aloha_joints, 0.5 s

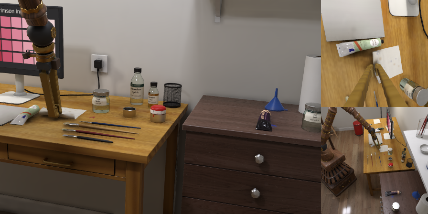R joints -48 30 115 -3 19 95, 575 612 32, 18 18 -97, 68 69 26, 2. Camera 124 -919 490, 50 82 -26, 86 -51 5
[-0.840, 0.527, 2.015, -0.047, 0.340, 1.664, 0.02]

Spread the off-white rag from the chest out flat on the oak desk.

[-0.842, 0.500, 2.041, -0.049, 0.340, 1.667, 0.32]
